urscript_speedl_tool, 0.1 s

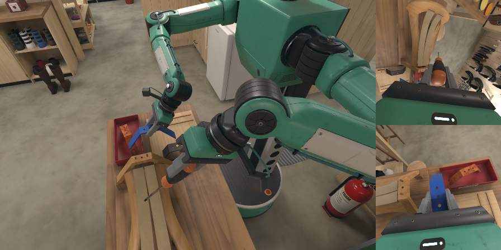R -170 586 531, -61 78 -16, -26 0 97, 36. L -27 370 218, -60 80 -3, -74 -58 -34, 29. Base. Camera 798, -2 73 68, 100 3 0

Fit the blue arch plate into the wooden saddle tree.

speedl(in_tool([0.103, -0.182, 0.071, 0.00, 0.00, 0.00]), a=5) # right
rq_move(202) # right
speedl(in_tool([0.000, 0.000, 0.000, 0.00, 0.00, 0.00]), a=5) # left
rq_move(224) # left
set_base([0.000, 0.000, 0.00])
